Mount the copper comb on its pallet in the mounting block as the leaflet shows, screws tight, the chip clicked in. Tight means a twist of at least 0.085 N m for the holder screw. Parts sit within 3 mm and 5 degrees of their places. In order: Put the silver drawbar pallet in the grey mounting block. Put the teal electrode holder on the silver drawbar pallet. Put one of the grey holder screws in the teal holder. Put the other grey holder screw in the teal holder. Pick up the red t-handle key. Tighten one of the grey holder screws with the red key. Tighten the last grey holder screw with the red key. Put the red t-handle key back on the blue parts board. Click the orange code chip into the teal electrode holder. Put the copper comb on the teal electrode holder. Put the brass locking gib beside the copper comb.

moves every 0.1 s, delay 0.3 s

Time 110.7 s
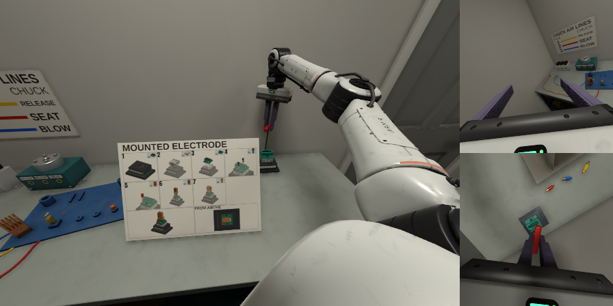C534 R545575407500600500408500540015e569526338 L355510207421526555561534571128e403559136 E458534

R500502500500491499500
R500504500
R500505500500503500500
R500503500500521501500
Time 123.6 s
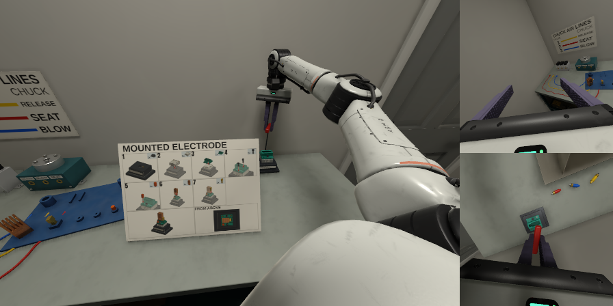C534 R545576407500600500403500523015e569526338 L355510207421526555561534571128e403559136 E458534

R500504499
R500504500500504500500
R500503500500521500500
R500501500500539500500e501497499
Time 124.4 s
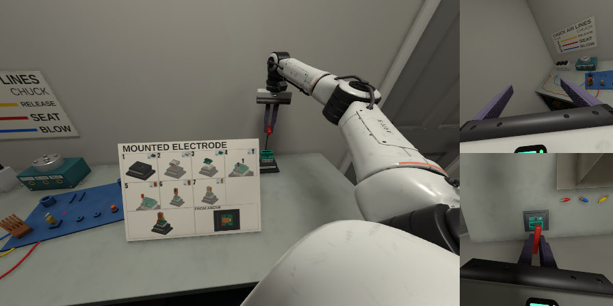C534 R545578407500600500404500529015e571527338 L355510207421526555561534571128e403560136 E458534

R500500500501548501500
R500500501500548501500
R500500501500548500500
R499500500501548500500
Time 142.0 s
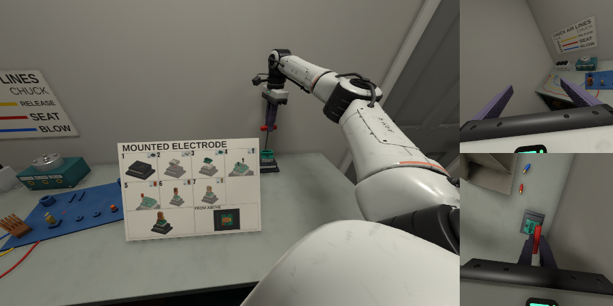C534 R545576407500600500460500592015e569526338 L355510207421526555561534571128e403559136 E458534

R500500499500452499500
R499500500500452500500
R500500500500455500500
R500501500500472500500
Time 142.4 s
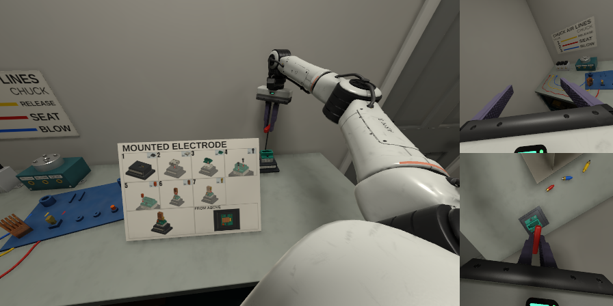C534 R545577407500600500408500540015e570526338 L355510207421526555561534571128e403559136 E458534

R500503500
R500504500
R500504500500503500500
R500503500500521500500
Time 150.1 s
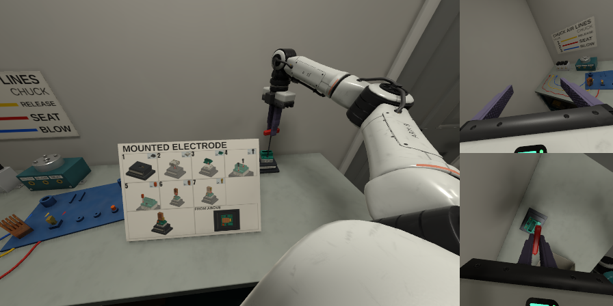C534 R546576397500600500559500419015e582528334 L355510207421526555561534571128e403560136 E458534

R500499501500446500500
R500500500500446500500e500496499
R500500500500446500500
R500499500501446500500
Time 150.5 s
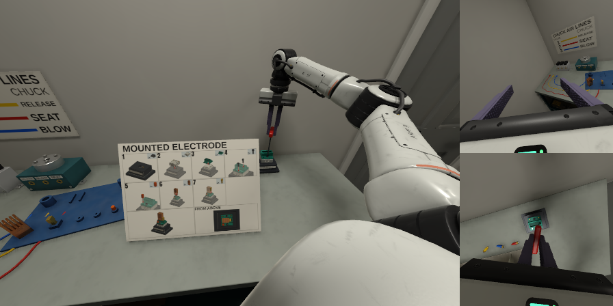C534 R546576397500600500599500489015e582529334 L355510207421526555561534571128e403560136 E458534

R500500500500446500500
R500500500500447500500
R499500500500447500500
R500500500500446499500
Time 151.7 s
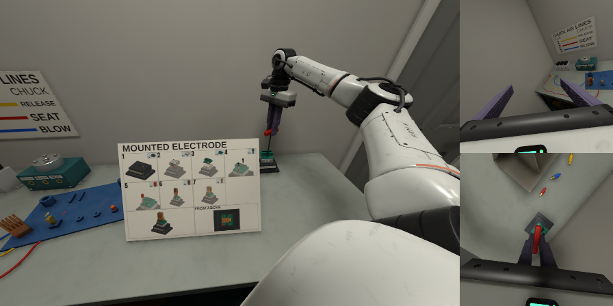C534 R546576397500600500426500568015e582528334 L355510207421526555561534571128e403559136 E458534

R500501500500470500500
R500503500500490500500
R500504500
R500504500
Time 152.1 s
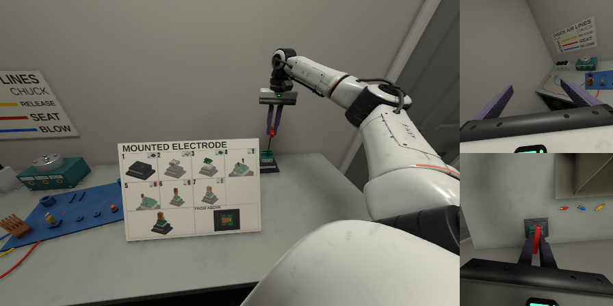C534 R545576397500600500400500498015e582528334 L355510207421526555561534571128e403559136 E458534

R500503500
hold
hold
R500500500500523500500
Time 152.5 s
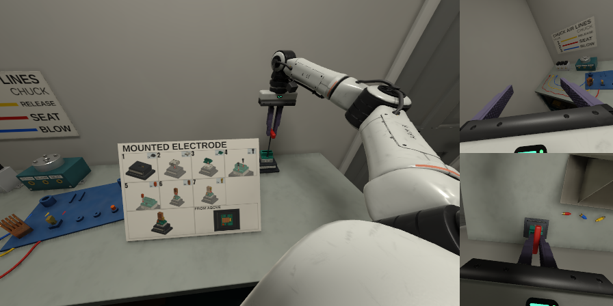C534 R546577397500600500400500495015e582529334 L355510207421526555561534571128e403559136 E458534

R500500500500546500500
R499500501500553500500e499497500
R500500501500553500500
R500500500501554500500
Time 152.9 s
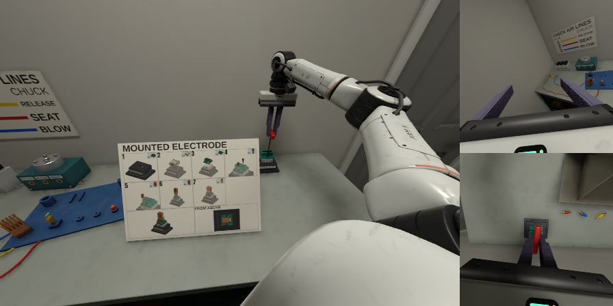C534 R546577397500600500400500509015e582529334 L355510207421526555561534571128e403559136 E458534

R500500500501554500500
R500500501501553501500
R500500501501554501500
R500500501500554500500e500497499
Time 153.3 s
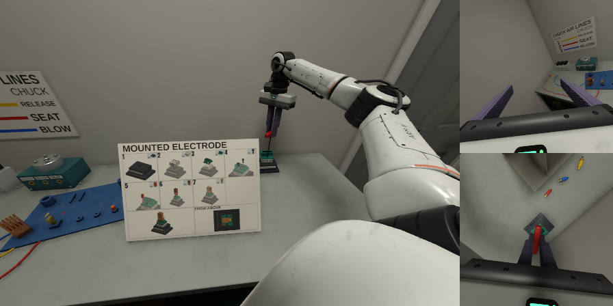C534 R546578397500600500448500585015e582529334 L355510207421526555561534571128e403559136 E458534

R500500501500554500500
R500500500501554500500
R500500500501554500500
R500500500501554501500
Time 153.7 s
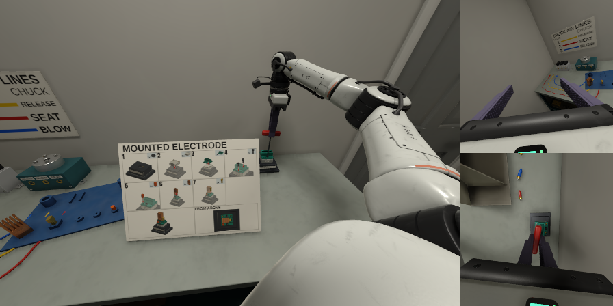C534 R546578397500600499528501596015e582528334 L355510207421526555561534571128e403559136 E458534

R500500501501553500500
R500500501500553500500
R500500501501554500500e501498500
R500500500501554500500
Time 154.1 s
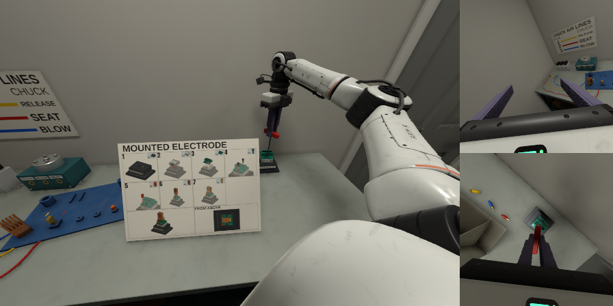C534 R546578397500600500590500543015e583529334 L355510207421526555561534571128e403559136 E458534

R500500500501554501500
R500500501501554500500
R500500501500554500500
R500500501500554500500e500497499
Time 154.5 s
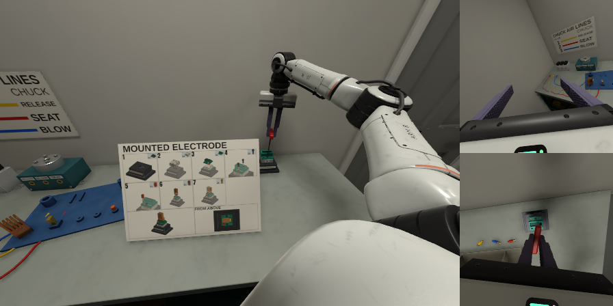C534 R546578397500600500593500463015e583529334 L355511207421526555561534571128e403560136 E458534

R500500500501554500500
R500500500501554500500
R500500501500553500500
R500500501500549501500
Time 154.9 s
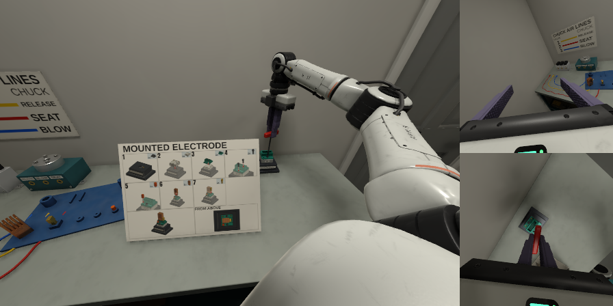C534 R546578397500600500534500406015e583529334 L355510207421526555561534571128e403560136 E458534

R500500500501542500500
R499496500501525500500
R500493501500505500500
R500494500500482500500
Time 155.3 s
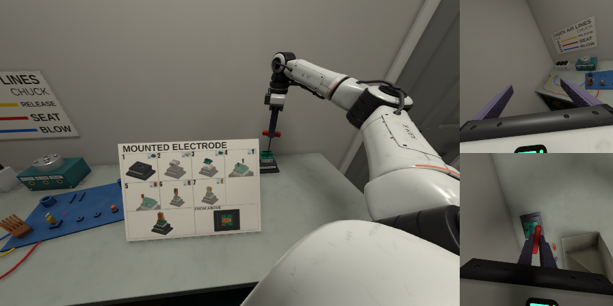C534 R546578397500600500459500409015e583529334 L355510207421526555561534571128e403560136 E458534

R500497500501464500500e500496500
R500500500500454500500
R500500500500449500500
R500500499500447499500
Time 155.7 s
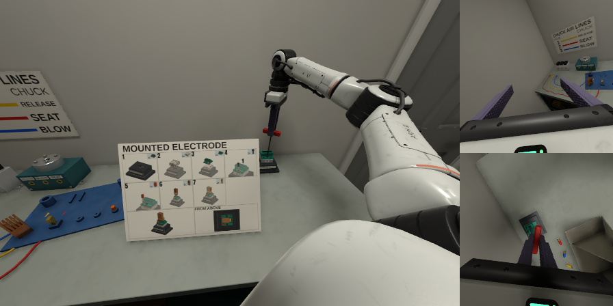C534 R546576397500600501464501407015e583528334 L355510207421526555561534571128e403560136 E458534

R500500500500447499500
R500500500500446500500
R500500500500446500500
R501500500500446500500e500497500
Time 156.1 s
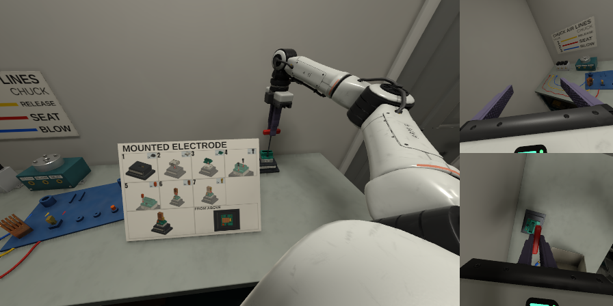C534 R546576397500600500541500409015e582528334 L355510207421526555561534571128e403559136 E458534

R500500500500446500500
R499499501501447500500
R500500500500447500500
R500500500500446500500
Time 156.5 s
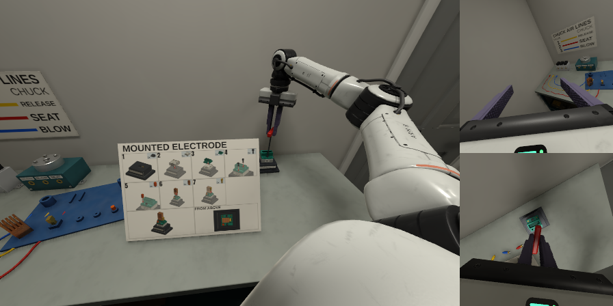C534 R546576397500600500595500469015e582528334 L355510207421526555561534571128e403560136 E458534

R500500500500446500500
R500500500500446500500
R500500500500446500500
R500500500500446500500e499497500
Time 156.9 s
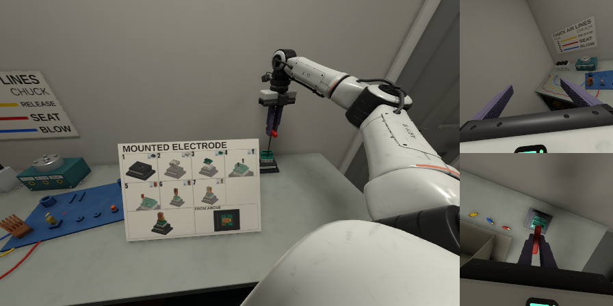C534 R546576397500600500587500550015e582529334 L355510207421526555561534571128e403560136 E458534

R500500500500446500500
R500499500500446500500
R500500500500446500500
R500500500500447500500
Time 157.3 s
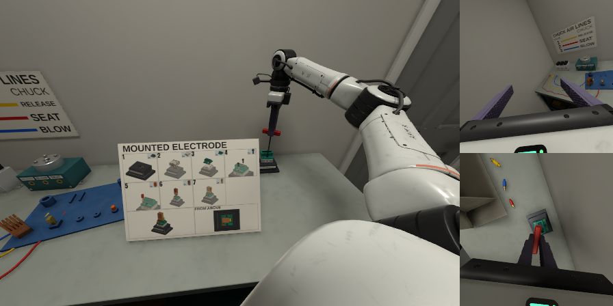C534 R546576397500600500521500598015e582528334 L355510207421526555561534571128e403559136 E458534

R500500500500447499500
R500500500500446499500
R500500500500446500500e501497499
R500499500500446500500
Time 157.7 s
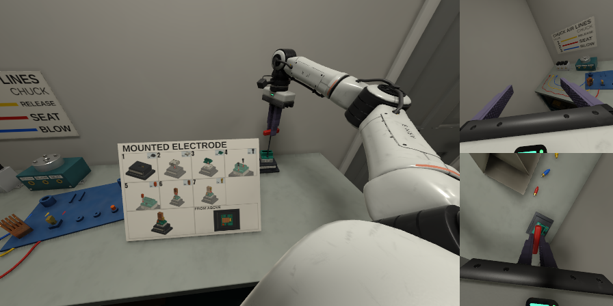C534 R546576397500600500442500582015e582529334 L355510207421526555561534571128e403559136 E458534

R500499500500450500500
R500502500500469500500
R500503500
R500504500
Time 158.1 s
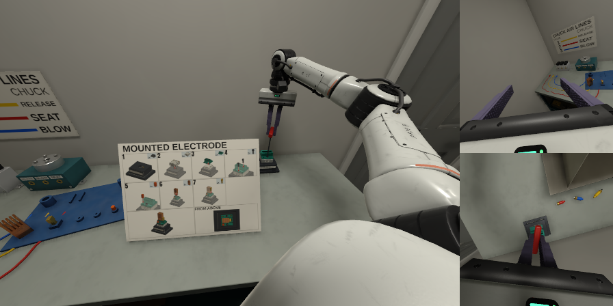C534 R545576397500600500401500513015e582528334 L355510207421526555561534571128e403560136 E458534

R500504500500500500500
hold
hold
R500500500
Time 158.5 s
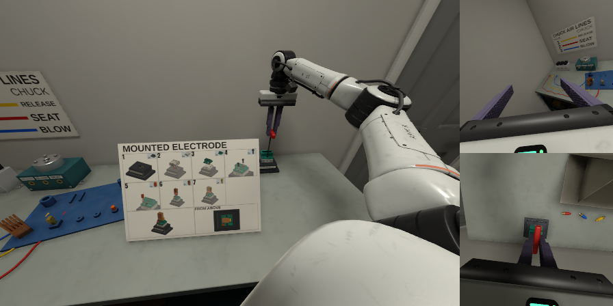C534 R546577397500600500400500495015e582529334 L355510207421526555561534571128e403560136 E458534

hold
R500500500501503500500
R500500500501523500500
R500500501500544500500
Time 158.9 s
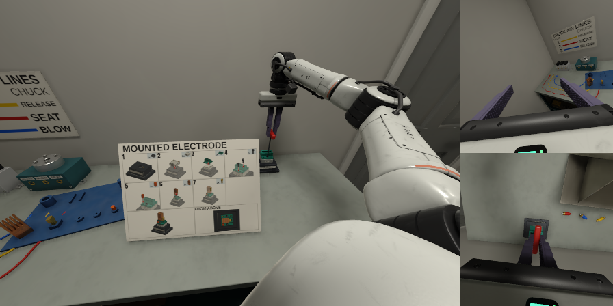C534 R546578397500600500400500495015e582529334 L355510207421526555561534571128e403560136 E458534

R500500501500552500500
R500500501501553500500
R500500501501554500500e501497499
R500500501501554500500
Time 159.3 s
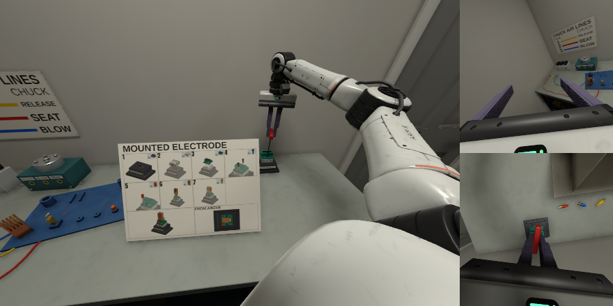C534 R546578397500600499408500539015e582529334 L355510207421526555561534571128e403560136 E458534

R500500501501554500500
R500500500501554500500
R500500500501554501500
R500500501501554501500
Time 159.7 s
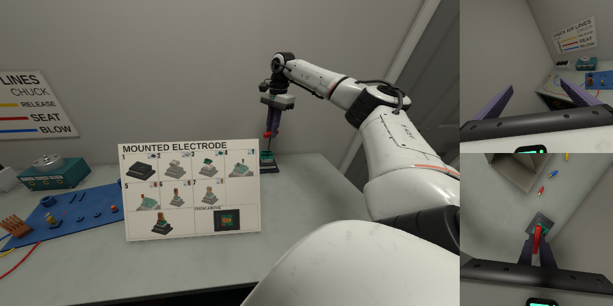C534 R545578397500600499467501594015e582529334 L355510207421526555561534571128e403560136 E458534

R500500501500554500500
R500500501500553500500e500497499
R500500500501553500500
R500500500501554500500
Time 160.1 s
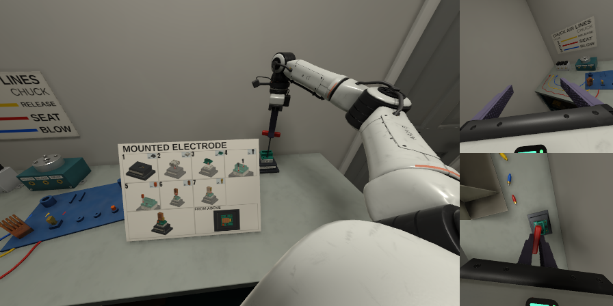C534 R546578397500600499548500588015e582530335 L355510207421526555561534571128e403560136 E458534

R500500500501554500500
R500500500501554500500
R500500501501554500500
R500500501500554501500e500496500
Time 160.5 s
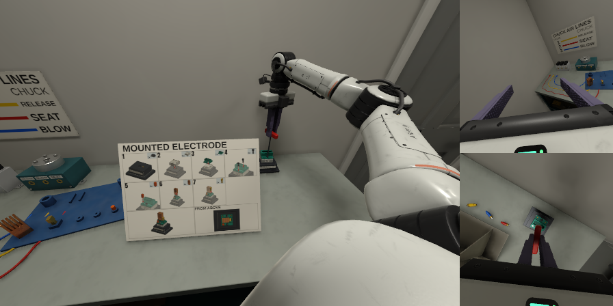C534 R546578397500600500597500524015e583529334 L355510207421526555561534571128e403559136 E458534

R500500501501554501500
R500500500501554500500
R500500501500554500500
R500500501500554500500
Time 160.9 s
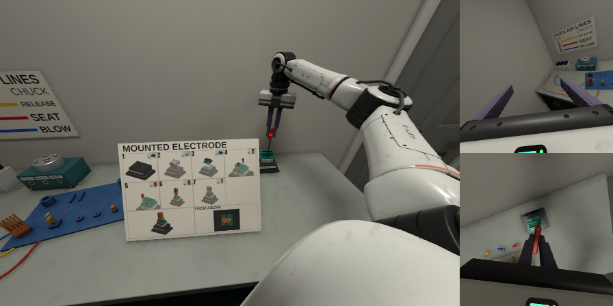C534 R546578397499600500583500444015e583528334 L355510207421526555561534571128e403559136 E458534

R500500500501554500500
R500500500501553500500
R500500501500549500500
R500500501500542500500e498496501
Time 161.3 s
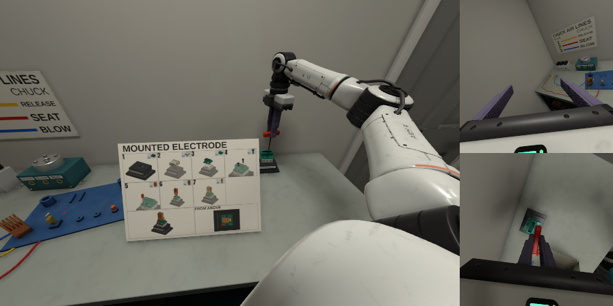C534 R546578397500600500514500401015e583529334 L355510207421526555561534571128e403559136 E458534

R500496500501524500500
R500493500501505500500
R500494500500483500500
R500497500500464500500
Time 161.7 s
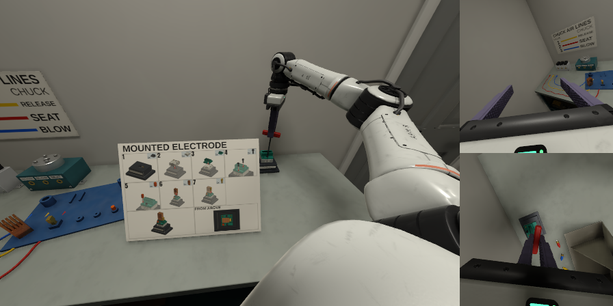C534 R546578397500600500448500414015e583528334 L355510207421526555561534571128e403559136 E458534

R500500500500453499500
R500501500500449499500
R500500500500447500500
R500500500500446500500
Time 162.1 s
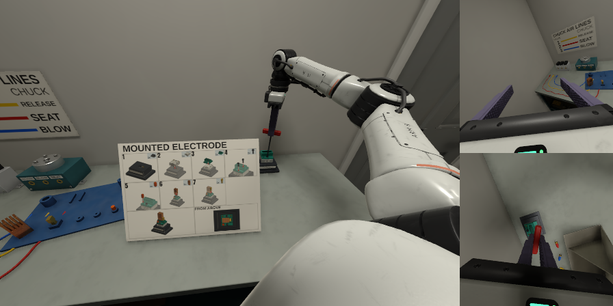C534 R546576397500600501481501402015e583528334 L355510207421526555561534571128e403559136 E458534

R500500500500446500500
R500500500500447500500e500496499
R500499500500447500500
R500499500500446500500
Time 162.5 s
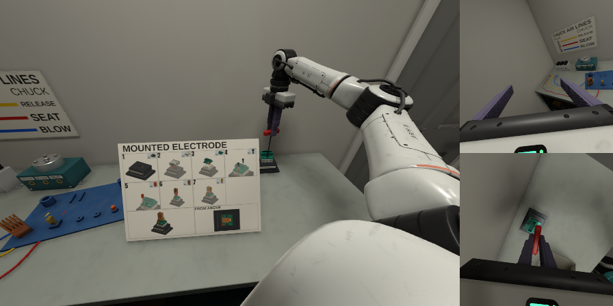C534 R546576397500600500550500414015e583528334 L355510207421526555561534571128e403559136 E458534

R500500500500446500500
R500500500500446500500
R500500500501446500500
R500500500501446500500
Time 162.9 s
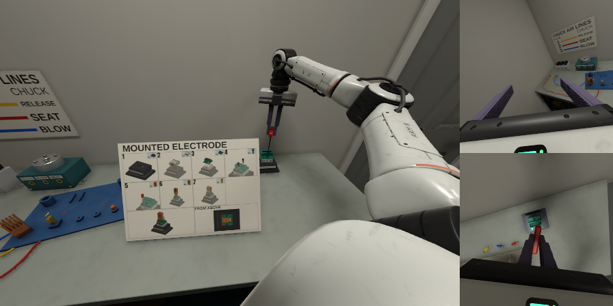C534 R546576397500600500599500489015e582528334 L355510207421526555561534571128e403559136 E458534

R500500500500446500500
R500500500500446500500
R500500501500447500500e499497500
R500500500500447499500
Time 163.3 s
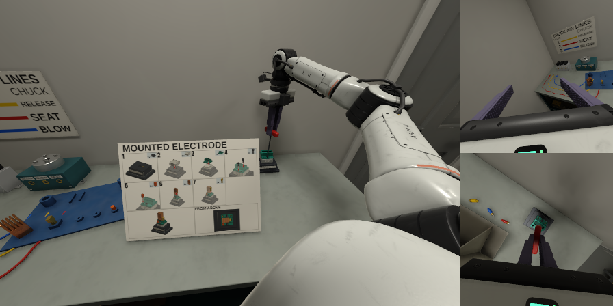C534 R546576397500600500574500567015e582529334 L355510207421526555561534571128e403559136 E458534

R499499500500446499500
R500500500500446500500
R500500500500446500500
R500500500500446500500
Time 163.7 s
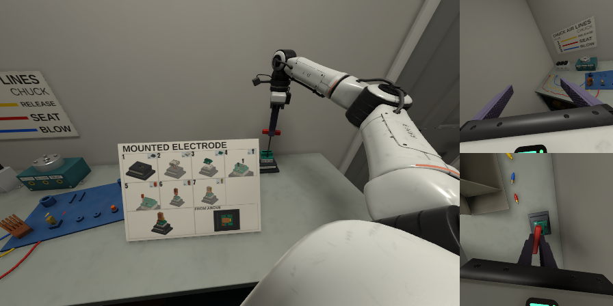C534 R545576397500600500501500600015e582528334 L355510207421526555561534571128e403560136 E458534

R500500500500446500500
R500500500500446499500e500497499
R500499499500446499500
R499499499500450500500
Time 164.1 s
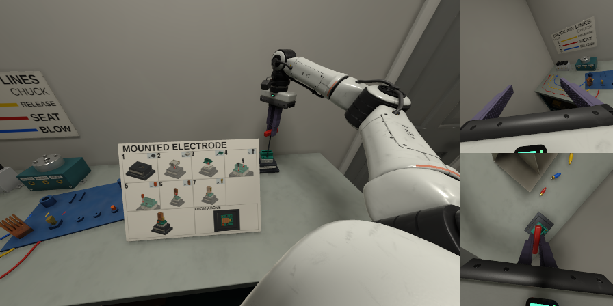C534 R545576397500600500426500568015e582529334 L355510207421526555561534571128e403560136 E458534

R500502500500470500500
R501503501500490500500
R500504500
R500504500
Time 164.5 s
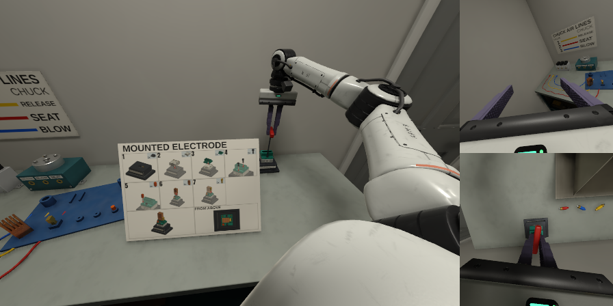C534 R545576397500600500400500498015e582529334 L355510207421526555561534571128e403559136 E458534

R500503500
hold
hold
R500500500500523500500
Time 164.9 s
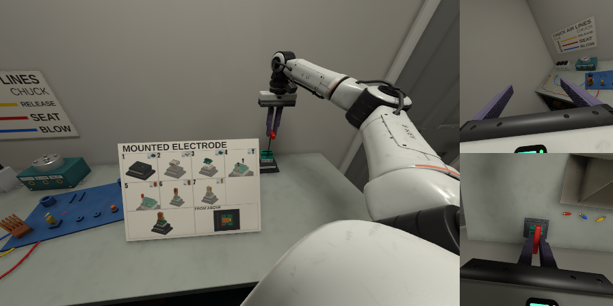C534 R546578397500600500400500495015e582529334 L355510207421526555561534571128e403559136 E458534

R500500501500546500500
R500500501500553500500
R500500500501553500500
R500500500501554500500e502497499
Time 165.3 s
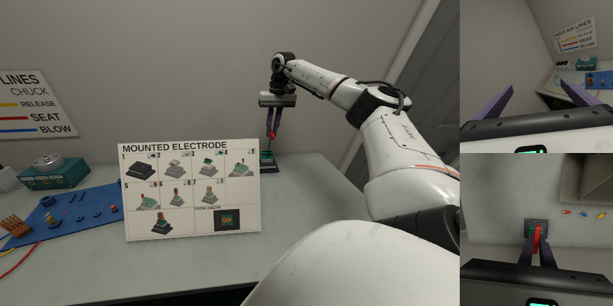C534 R546578397500600500402500520015e582529334 L355510207421526555561534571128e403559136 E458534

R500500501500554501500
R500500501500554500500
R500500500501554500500
R500500500501553500500
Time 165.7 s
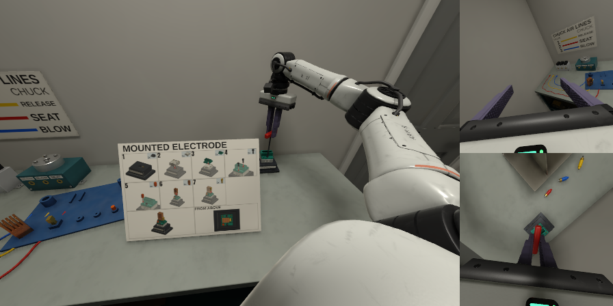C534 R546578397500600500440500580015e582529334 L355510207421526555561534571128e403559136 E458534

R500500501501553501500
R500500501501554500500
R500500501501554500500e501496499
R500500501501554500500
